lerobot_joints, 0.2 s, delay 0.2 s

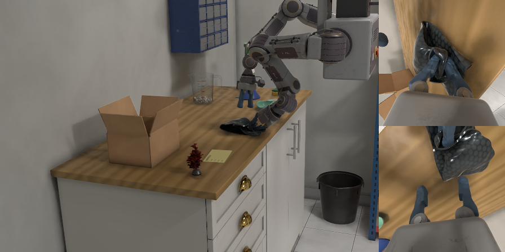R joints 121 -15 26 87 7 -27 39, 414 12 95, 5 20 -98, 29 94 21, 60. L joints 92 -10 36 115 69 67 -51, 358 74 25, 78 -14 -61, -60 10 -79, 4. Torso joints 589. Base. Camera -221 1909 592, 41 -87 -28, -91 -42 -5
{"right_j1.pos": 121.3, "right_j2.pos": -14.8, "right_j3.pos": 26.4, "right_j4.pos": 86.8, "right_j5.pos": 6.7, "right_j6.pos": -26.7, "right_j7.pos": 38.8, "right_grip.pos": 84, "left_j1.pos": 91.8, "left_j2.pos": -9.9, "left_j3.pos": 36.2, "left_j4.pos": 115.0, "left_j5.pos": 69.4, "left_j6.pos": 66.7, "left_j7.pos": -51.4, "left_grip.pos": 5, "t1.pos": 589.2, "forward.pos": 0.0, "left.pos": 0.0, "turn_left.pos": 0.0}

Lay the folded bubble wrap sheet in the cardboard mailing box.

{"right_j1.pos": 110.0, "right_j2.pos": -15.5, "right_j3.pos": 24.7, "right_j4.pos": 75.1, "right_j5.pos": 3.2, "right_j6.pos": -31.5, "right_j7.pos": 35.0, "right_grip.pos": 78, "left_j1.pos": 91.4, "left_j2.pos": -10.1, "left_j3.pos": 35.6, "left_j4.pos": 114.4, "left_j5.pos": 68.4, "left_j6.pos": 66.6, "left_j7.pos": -51.8, "left_grip.pos": 0, "t1.pos": 588.5, "forward.pos": 0.0, "left.pos": 0.2, "turn_left.pos": 0.0}
